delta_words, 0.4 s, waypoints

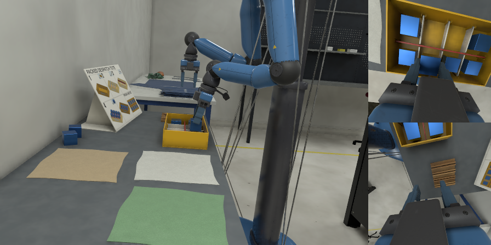R 36 191 1544, 0 100 0, -100 0 -1, 53. L 75 299 1246, -26 97 0, -1 0 100, 48. Base. Camera 1193, 2 25 97, 100 -7 0

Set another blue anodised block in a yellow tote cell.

R near 1 L down 10 cw 1 close 10 B499500500
